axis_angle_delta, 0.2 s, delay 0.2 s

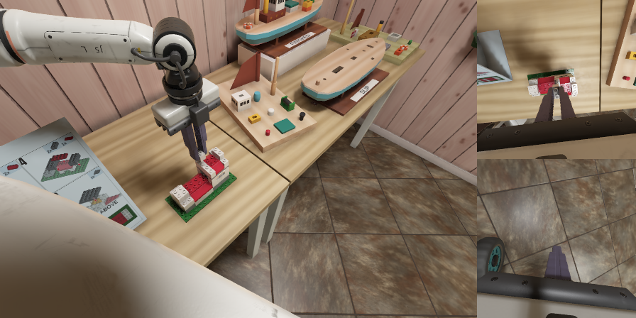R 73 -423 333, 19 -27 -94, -5 -96 26, 0. L 416 271 883, 0 0 -100, 95 -32 0, 14. Base. Head 25 52. Camera 138 32 1306, 56 26 -79, 42 -91 0

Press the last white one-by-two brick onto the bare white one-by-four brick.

right position: 0.0 0.0 0.0
left position: 0.0 -0.9 -0.1; rotation: -0.40 0.48 0.78 0.8; gripper: 0.0
